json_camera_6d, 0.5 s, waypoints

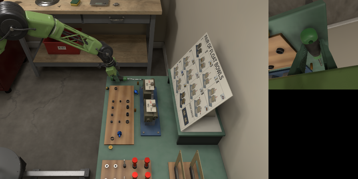R -102 -65 1370, 30 63 71, 1 -75 66, 33. Base. Camera 1866, 1 -67 -75
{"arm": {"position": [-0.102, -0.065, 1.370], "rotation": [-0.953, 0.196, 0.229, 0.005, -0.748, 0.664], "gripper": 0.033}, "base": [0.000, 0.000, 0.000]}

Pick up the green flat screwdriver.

{"arm": {"position": [-0.101, -0.130, 1.296], "rotation": [-0.940, -0.028, 0.341, 0.223, -0.806, 0.548], "gripper": 0.000}, "base": [0.000, 0.000, 0.000]}
